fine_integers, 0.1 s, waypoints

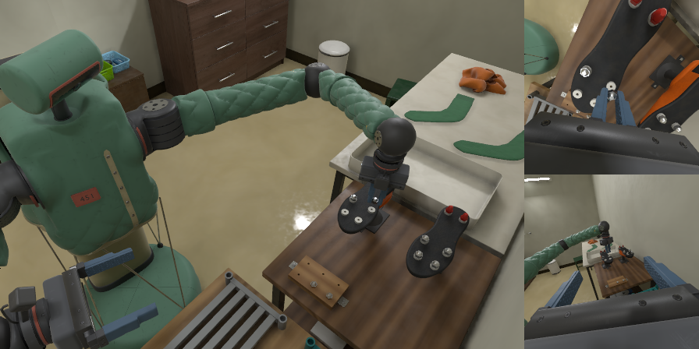R 621 -82 406, 17 98 -7, 98 -17 9, 110. L 677 533 199, 1 0 -100, 88 48 1, 15. Camera 969 -133 928, -54 48 -70, 66 75 1
62074,-8204,40614,-13571,-12416,-13566,11000,67673,53271,19935,16024,26949,70,1488

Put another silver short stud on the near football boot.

62056,-8229,40623,-13560,-12413,-13581,11000,67617,53152,17586,16144,26896,-22,637
